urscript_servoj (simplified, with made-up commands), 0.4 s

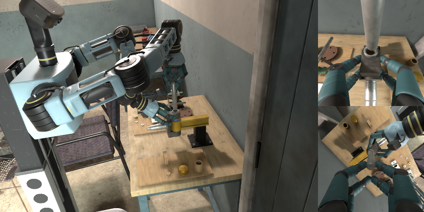R joints 103 1 -83 58 -83 103 95, 521 26 308, 0 0 -100, -80 60 0, 14, tips 19 -15 131, 19 16 131, -19 6 128, -19 -6 128. L joints 109 10 -125 119 -140 78 36, 485 12 151, 79 0 -61, 0 -100 0, 30, tips 19 23 130, 19 -24 131, -19 -25 131, -19 24 131. Torso joints 724. Base. Camera 325 -910 715, 11 87 -47, 98 -17 -9
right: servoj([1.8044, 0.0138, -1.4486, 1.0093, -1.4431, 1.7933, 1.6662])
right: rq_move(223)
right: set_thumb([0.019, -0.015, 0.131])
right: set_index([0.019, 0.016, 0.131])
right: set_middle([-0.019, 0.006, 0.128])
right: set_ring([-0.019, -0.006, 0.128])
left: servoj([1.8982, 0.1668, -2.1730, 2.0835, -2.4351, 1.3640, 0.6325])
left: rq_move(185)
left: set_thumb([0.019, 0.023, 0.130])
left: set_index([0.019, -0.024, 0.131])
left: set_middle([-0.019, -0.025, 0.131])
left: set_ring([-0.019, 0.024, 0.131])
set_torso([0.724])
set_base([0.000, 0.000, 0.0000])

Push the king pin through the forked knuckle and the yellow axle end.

right: servoj([1.7664, 0.0329, -1.4688, 1.0580, -1.4593, 1.7556, 1.6872])
right: rq_move(254)
right: set_thumb([0.019, -0.004, 0.126])
right: set_index([0.019, -0.003, 0.124])
right: set_middle([-0.019, -0.001, 0.124])
right: set_ring([-0.019, 0.001, 0.124])
left: servoj([1.9046, 0.1706, -2.1653, 2.0920, -2.4247, 1.3676, 0.6280])
left: rq_move(219)
left: set_thumb([0.019, 0.000, 0.121])
left: set_index([0.018, 0.014, 0.110])
left: set_middle([-0.020, 0.015, 0.109])
left: set_ring([-0.019, -0.014, 0.111])
set_base([0.000, 0.000, -0.0001])
